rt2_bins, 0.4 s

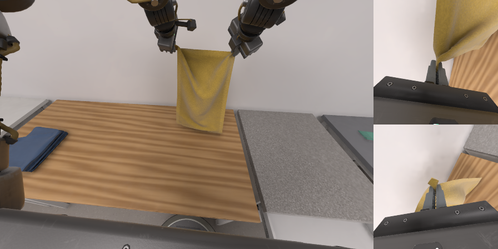R 682 -134 656, 73 -1 -68, -57 -56 -60, 4. L 726 118 650, 73 -1 -68, -67 17 -72, 3. Base. Head 5 48. Camera 129 7 828, 67 6 -74, 9 -100 0

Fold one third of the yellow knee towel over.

0 127 128 117 114 132 142 251 109 130 120 113 132 142 255 128 128 128 128 128
